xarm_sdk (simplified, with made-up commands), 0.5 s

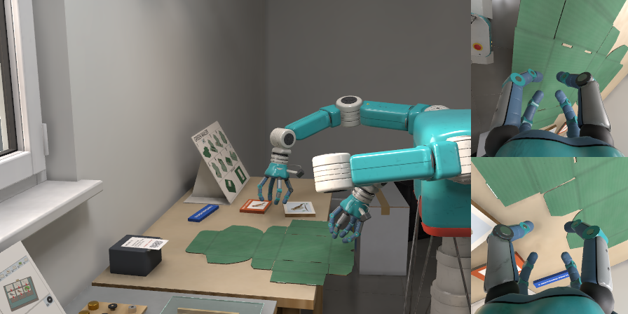R 589 -174 840, 13 19 -97, 90 39 19, 66, tips 0 -40 123, 39 0 124, 0 39 124, -39 0 123. L 350 90 821, 46 2 -89, 39 89 23, 33, tips 0 24 123, 23 0 123, 0 -23 123, -23 0 123. Base. Camera 280 1746 1410, 22 -95 -21, -98 -22 -1
right.set_servo_cartesian([589.1, -174.5, 839.7, 169.0, -6.9, 114.5])
right.set_gripper_position(442)
right.move_thumb(0.0, -40.5, 123.4)
right.move_index(38.5, 0.0, 123.7)
right.move_middle(0.0, 38.5, 123.6)
right.move_ring(-38.5, 0.0, 123.3)
left.set_servo_cartesian([349.9, 90.5, 821.5, 165.5, 23.8, 150.4])
left.set_gripper_position(225)
left.move_thumb(0.0, 23.6, 123.5)
left.move_index(23.0, 0.0, 123.4)
left.move_middle(0.0, -23.2, 122.9)
left.move_ring(-22.5, 0.0, 123.1)
base.move(0.0, 0.0, 0.0)

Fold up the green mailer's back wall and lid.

right.set_servo_cartesian([624.3, -168.1, 853.2, 174.7, -25.8, 86.7])
right.set_gripper_position(653)
right.move_thumb(0.0, -55.1, 123.2)
right.move_index(55.0, 0.0, 123.3)
right.move_middle(0.0, 55.1, 123.3)
right.move_ring(-55.2, 0.0, 123.0)
left.set_servo_cartesian([338.0, 75.3, 773.3, 157.4, 20.1, 131.4])
left.set_gripper_position(230)
left.move_thumb(0.0, 23.9, 123.5)
left.move_index(23.8, 0.0, 123.5)
left.move_middle(0.0, -24.2, 123.0)
left.move_ring(-23.3, 0.0, 123.1)
